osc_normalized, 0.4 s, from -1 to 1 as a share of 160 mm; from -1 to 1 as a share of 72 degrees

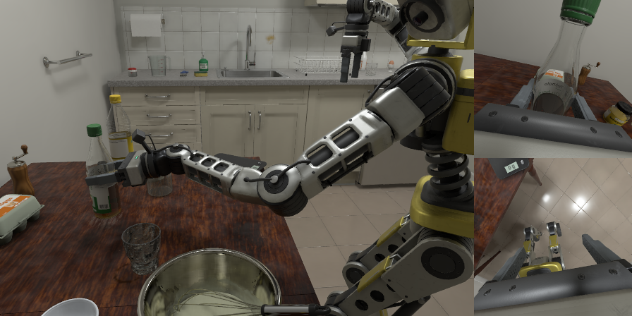R 276 -165 1117, 0 0 -100, 0 -100 0, 110. L 677 495 921, 78 59 -18, 60 -80 0, 64. Camera -11 911 1261, 51 -77 -38, -83 -56 1

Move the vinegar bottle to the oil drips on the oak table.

[0.035, 0.059, -0.006, 0.000, 0.000, -0.118, -1.00, -0.043, -0.075, -0.001, 0.000, 0.002, -0.027, 0.01]
